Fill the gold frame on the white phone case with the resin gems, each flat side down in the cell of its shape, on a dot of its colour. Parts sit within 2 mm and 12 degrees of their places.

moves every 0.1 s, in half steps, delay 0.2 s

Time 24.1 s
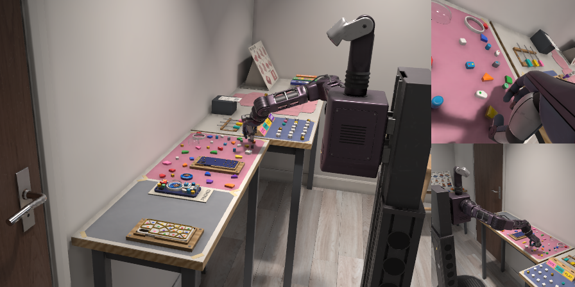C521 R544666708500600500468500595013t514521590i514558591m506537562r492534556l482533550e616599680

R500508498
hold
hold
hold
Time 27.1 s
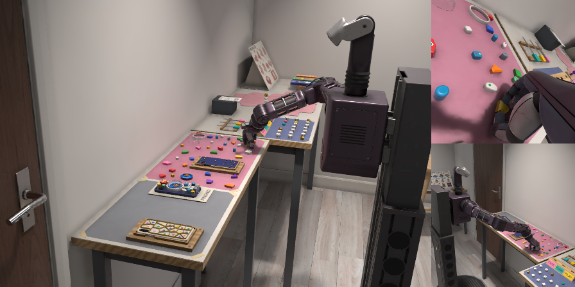C521 R544672708500600500468500595007t514524590i515551591m506537562r492534555l482533550e614600680

hold
hold
R498480498
R499458496502496500500
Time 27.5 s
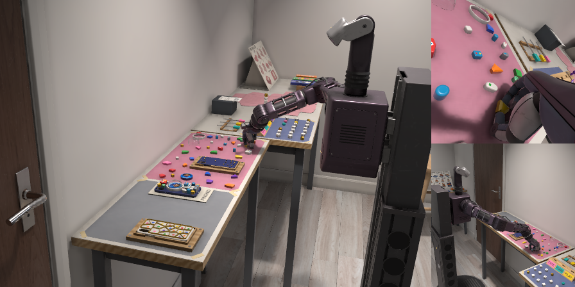C521 R544672708500600500468500595006t514525590i515551591m506537560r492534554l482533549e614600680

R495438483502486500500
R490432467500474500500
R484444448500456500500
R478466435500442500500
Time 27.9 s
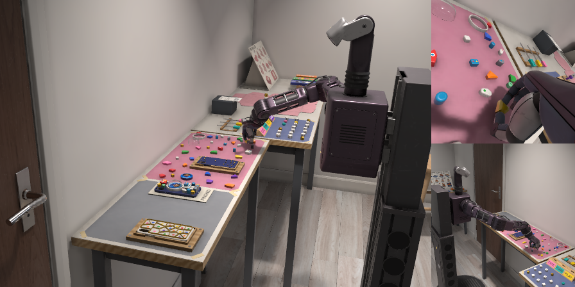C521 R543663706500600501461499592006t514525590i515551591m506537560r492534554l482533549e618598679

R474484425500434500500
R473494421500432500500
R473500421498432500500
R473500421498432500500
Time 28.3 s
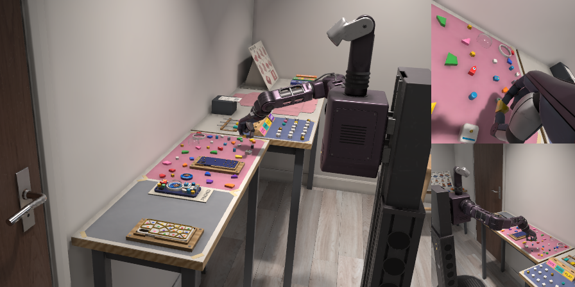C521 R539656695500600501431499573006t514525590i515551591m506537560r492534554l482533549e622597679

R473500419498430500500
R475500422500432500500
R473500421500432502500
R473500421500432502500
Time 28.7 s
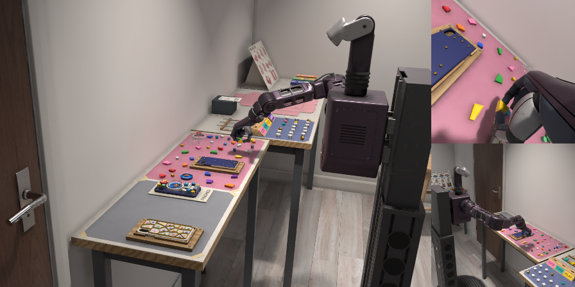C521 R534656678500600500405500531006t514525590i515551591m506537560r492534554l482533549e621597679

R473498421500430500500
R473498421500430500500e453504503
R473500421500430500500e445500501
R475500422500430500500
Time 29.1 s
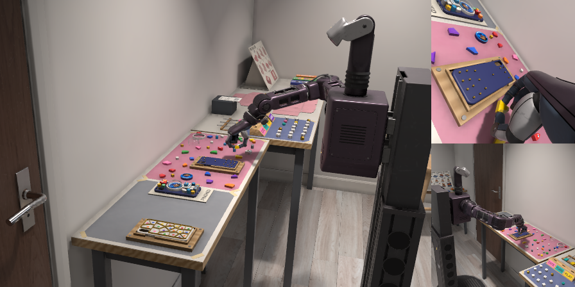C521 R528656660500600500403500476006t514525590i515551591m506537560r492534554l482533549e612598680

R475500422500430500500
R475500422500432500500
R473498419500430500500
R475500420500430500500
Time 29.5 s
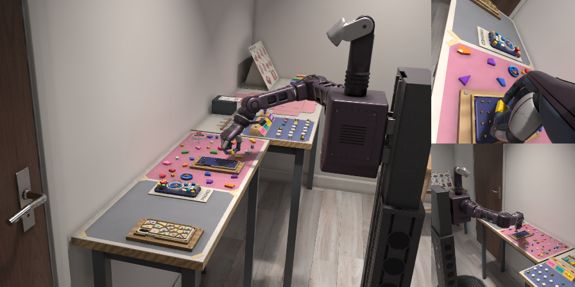C521 R522657644500600500427500432006t514525590i515551591m506537560r492534554l482533549e598600679

R473500421500430500500
R473500421500432500500
R475498422500432500500e411508458
R475498422500432500500e410504449
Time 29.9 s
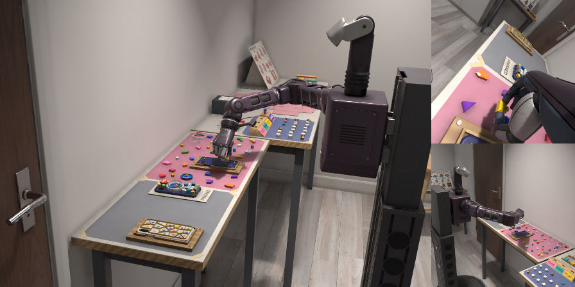C521 R516657627500600500469500405006t514525590i515551591m506537560r492534554l482533549e579603673

R475498422500432502500e410504441
R475500422500432502500e408494431
R478500426500436500500e413478425
R479498433500444500500e425472426
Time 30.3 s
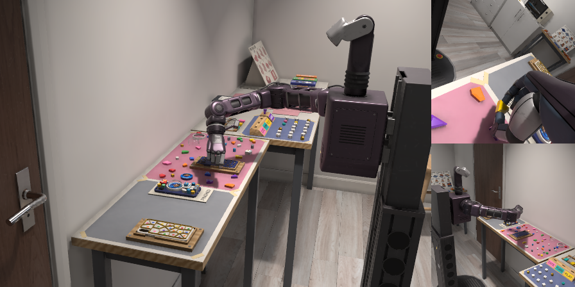C521 R511657611500600499518499402006t514525590i515551591m506537560r492534554l482533549e560604660

R485498452500460500500e450480443
R492498470500474500500e469488461
hold
hold
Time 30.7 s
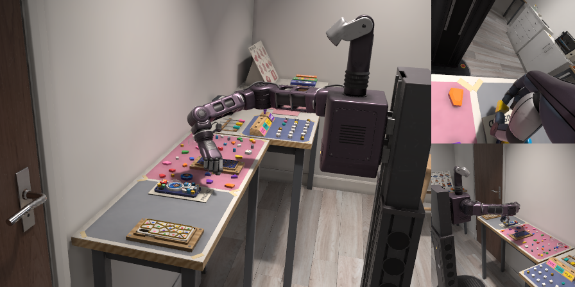C521 R507656599501600499552499414006t514525590i515551591m506537560r492534554l482533549e548599648

R500500498502500502500
hold
R501498496500500500500
R502498498
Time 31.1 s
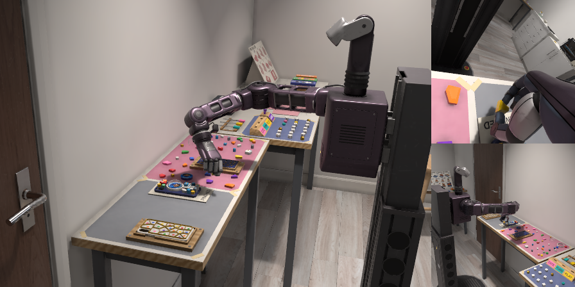C521 R507657599500600500554500416006t514525590i515551591m506537560r492534554l482533549e548599647

hold
B501501503
B504502514
B507504528
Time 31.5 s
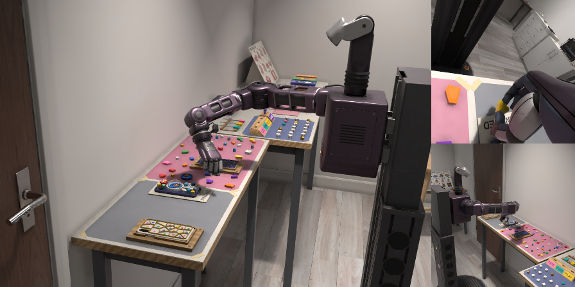C521 R507656598500600499554499416006t514525590i515551591m506537560r492534554l482533549e547599647

B511507542
B514510554
B516511562
B518512569
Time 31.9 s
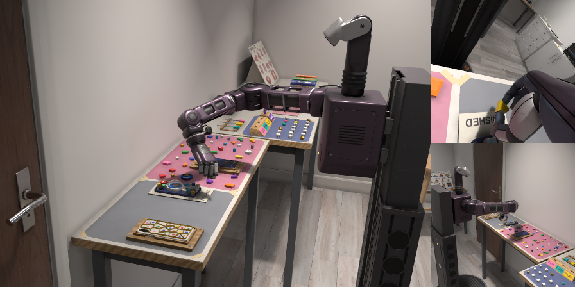C521 R499656586500600499562499422006t514525590i515551591m506537560r492534554l482533549e532599636

B518512571
B518512571
B517512567
B515511560
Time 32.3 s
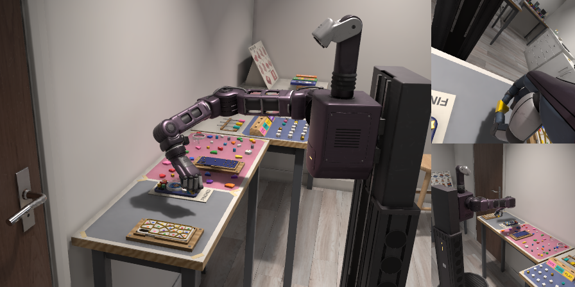C521 R487657558501600500577499437006t514525590i515551591m506537560r492534554l482533549e509599614

B513509550
B510506538
B506504524
B502501510
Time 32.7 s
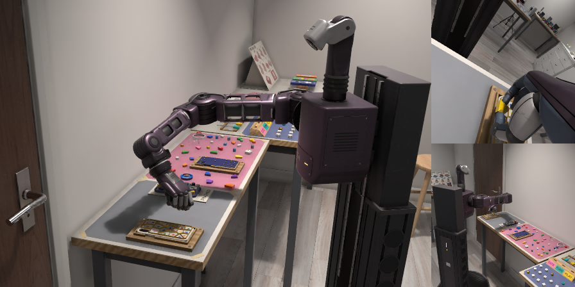C521 R482656533501600500587499451006t514525590i515551591m506537560r492534554l482533549e495599594

hold
hold
hold
hold
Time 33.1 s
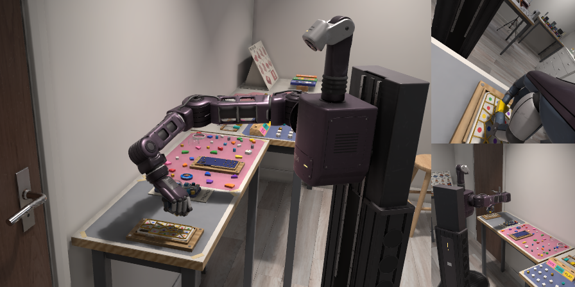C521 R482656529500600500588499453006t514525590i515551591m506537560r492534554l482533549e494599592

hold
hold
hold
R502508500
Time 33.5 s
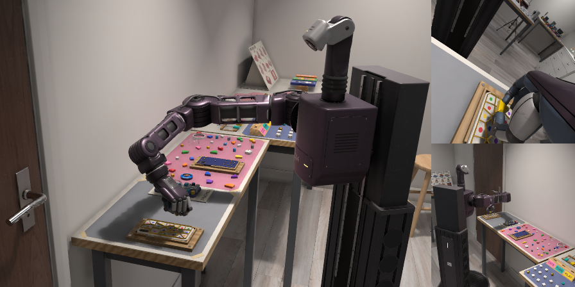C521 R482656529501600500588499453006t514525590i515551591m506537560r492534554l482533549e494599591

R502520500e500502498
R502526500e499500494
R502524500500498502500e498502491
R502524500e498504491
R502522500e498504491
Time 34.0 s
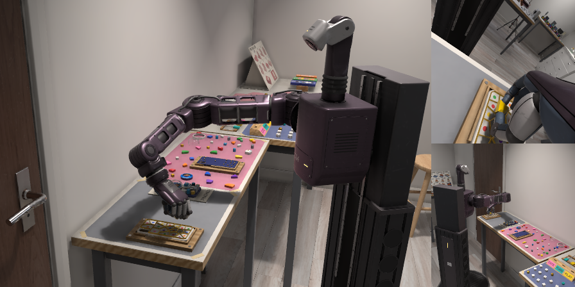C521 R482660529501600500588499453006t514525590i515551591m506537560r492534554l482533549e494599591

R500516500e498500491
R502510500e499496496
hold
R502500498
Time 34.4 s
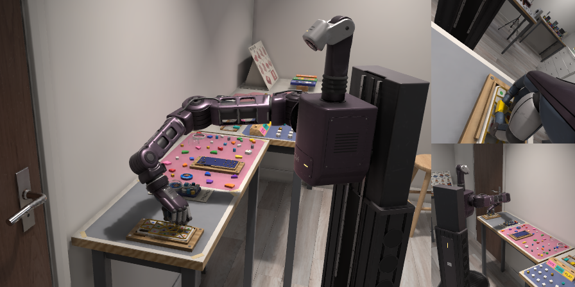C521 R481665529500600499589500454006t514525590i515551591m506537560r492534554l482533549e493600589

hold
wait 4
R504498501
hold
hold
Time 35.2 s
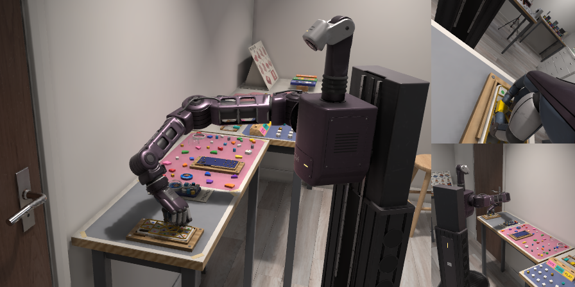C521 R482665529500600499589500454006t514525590i515551591m506537560r492534554l482533549e493599590

hold
R501500496
hold
hold
hold
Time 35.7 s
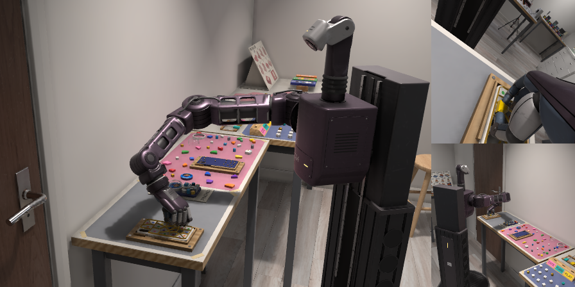C521 R482665529500600499589500454006t514525590i515551591m506537560r492534554l482533549e493599589

Ri500499500
Rt500501500
Rt500499500i500501500
Rt500496501i500503500
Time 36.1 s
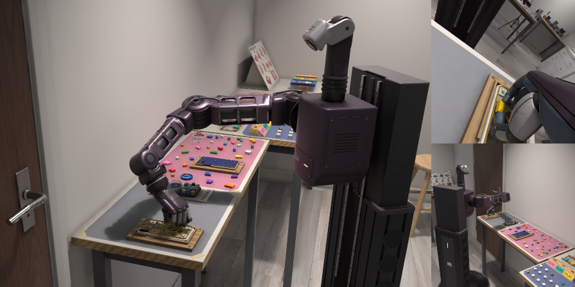C521 R482665529500600499589500454006t514525590i515551592m506537560r492534554l482533549e493600589

Ri500504500
Rt500498500i500504500
Rt500500499i499503500m500500501r500500501l500500501
hold
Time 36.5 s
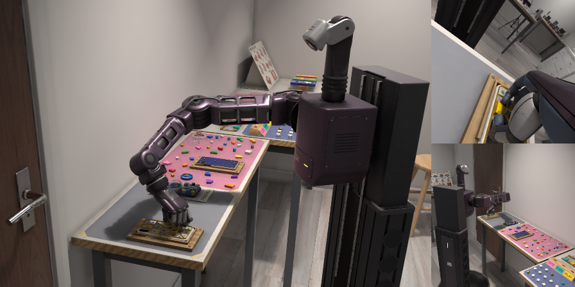C521 R482665529500600499589500454012t514521591i515555592m506537560r492534554l482533549e493599589

R502496498m500500502r500500501
R502482500r500500501l500500501
R502466502502502500500
R505458517502514500500
R509460535500528500500
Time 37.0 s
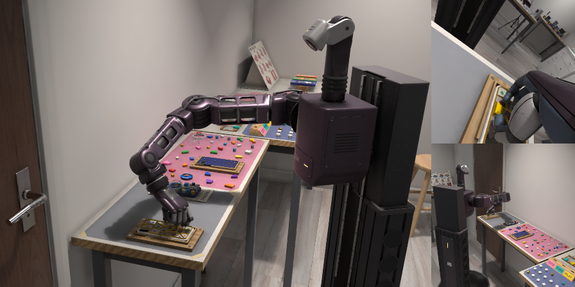C521 R481663530500600499589500454012t514522590i514557592m506537562r492534555l482533550e493598590

R513474558498546500500
R516490575500560500500
R516498585500568498500
R517500587500570498500
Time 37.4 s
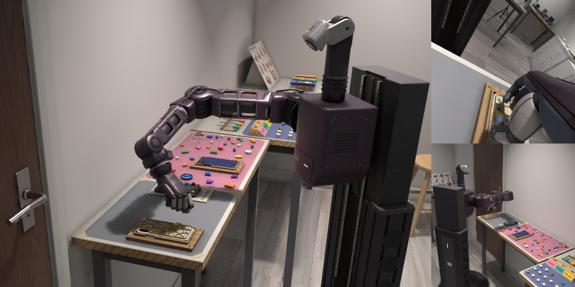C521 R483656539499600500575500433012t514522590i514557592m506537562r492534555l482533550e498593609

R519500587500570500500e568476609
R519498587500570500500e574472598
R517498587500572500500e587488597
R517500587500572498500e594512590
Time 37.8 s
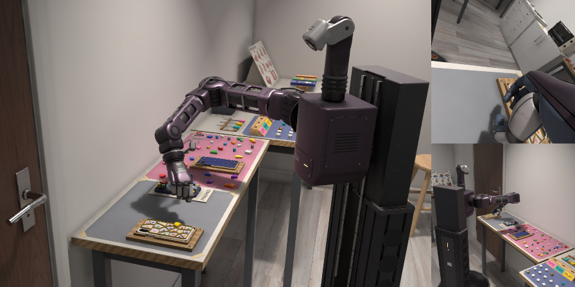C521 R486657557499600500532500405012t514522590i514557592m506537562r492534555l482533550e511589633

R518500585500570498500e602524582
R517498587500570500500e611526575
R517498587500570500500e614530562
R517500587502572498500
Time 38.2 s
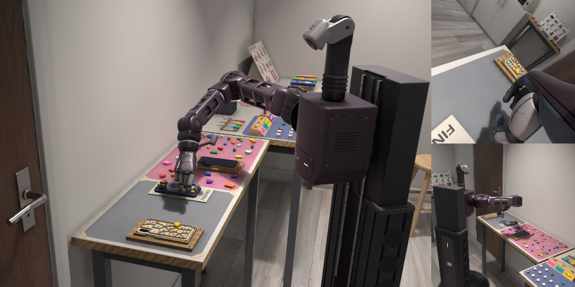C521 R490657576500600499481499402012t514522590i514557592m506537562r492534555l482533550e533592651

R517500587502572498500
R515500587502572500500
R515500587500572500500
R515500587500572498500
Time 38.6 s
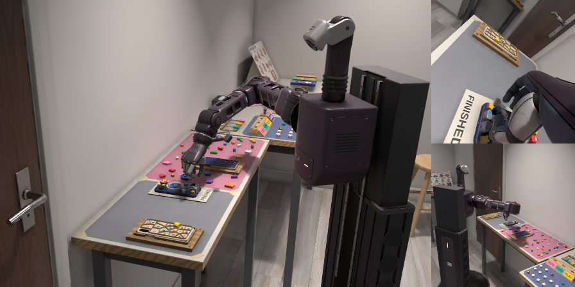C521 R493656595500600500435500424012t514522590i514557592m506537562r492534555l482533550e556599659

R515500589500572498500
R515500587502570500500
R515500587502572500500e567526493
R515500587502572500500e557526491
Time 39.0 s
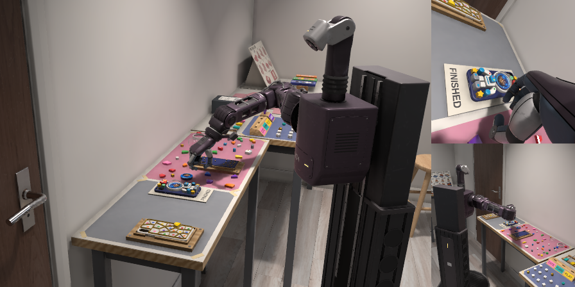C521 R496656614500600499406500467012t514522590i514557592m506537562r492534555l482533550e574603660

R513500588500572498500e543526490
R513500586500570498500
R513500586500572498500
R515500587502572498500e510492500
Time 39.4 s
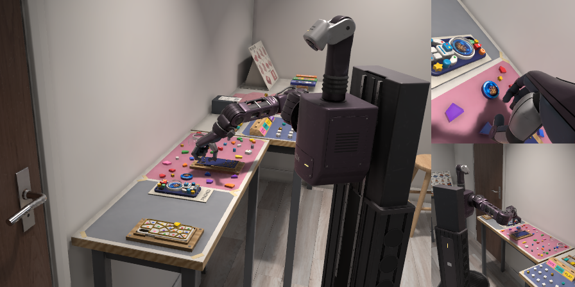C521 R500656633500600500402500518012t514522590i514557592m506537562r492534555l482533550e584608658

R515500589502572498500e499470506
R515500589502572498500e488454510
R513500588500572500500e478450510
R511500586500572500500e467448510
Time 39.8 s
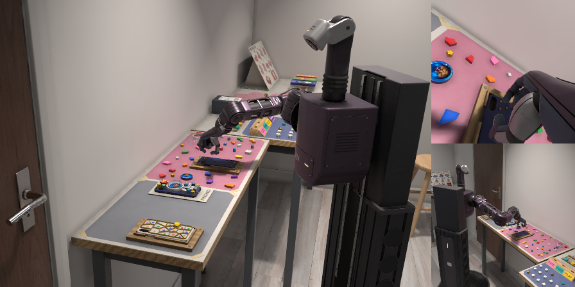C521 R503656652500600500424500565012t514522590i514557592m506537562r492534555l482533550e585603659

R513500586500570498500e464452509
R513500586502570498500
R514502584502570498500
R513504580500568498500
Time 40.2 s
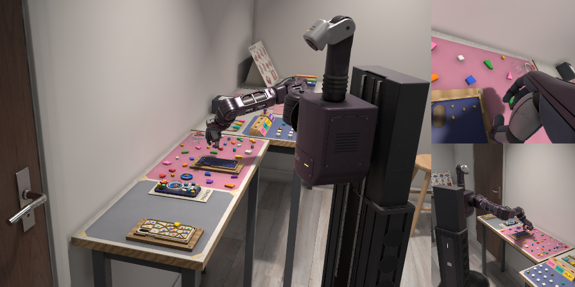C521 R506656670500600499466501594012t514522590i514557592m506537562r492534555l482533550e579595660

R509516565500556500500
R507530548502540500500
R503534525502522498500
R500528508
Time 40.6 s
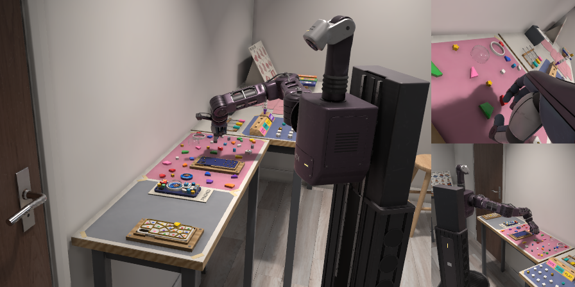C521 R509659686500600499510501600012t514522590i514557592m506537562r492534555l482533550e572594661

R500516500500502500500
hold
hold
hold
